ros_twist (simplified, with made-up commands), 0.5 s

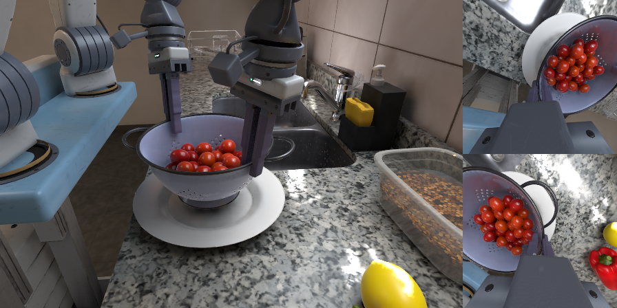R 634 -216 292, -11 8 -99, 65 -75 -14, 8. L 507 -59 290, 2 -27 -96, 62 -75 22, 6. Camera 582 -571 506, 6 88 -48, 100 -7 -2

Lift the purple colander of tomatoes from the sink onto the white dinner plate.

right_twist: {linear: {x: 0.000, y: -0.001, z: -0.012}, angular: {x: 0.00, y: 0.00, z: 0.00}}
right_gripper: {position: 0.000}
left_twist: {linear: {x: 0.001, y: 0.000, z: -0.014}, angular: {x: 0.01, y: -0.01, z: 0.00}}
left_gripper: {position: 0.000}
